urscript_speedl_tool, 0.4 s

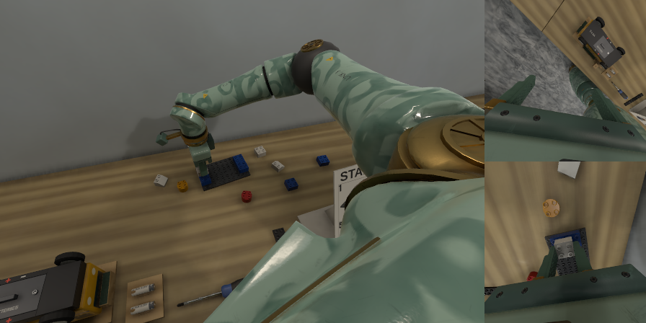R -122 540 429, 0 100 -1, -38 1 92, 31. L -488 172 -119, 0 100 0, 71 0 71, 110. Base. Head -45 50. Camera 599, 0 77 64, 100 0 0

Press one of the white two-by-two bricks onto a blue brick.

speedl(in_tool([-0.002, 0.003, 0.004, 0.00, 0.00, -0.01]), a=5) # right
rq_move(255) # right
speedl(in_tool([0.000, 0.000, 0.000, 0.00, 0.00, 0.00]), a=5) # left
rq_move(0) # left
set_base([0.000, 0.000, 0.000])
set_head([0.00, 0.00])
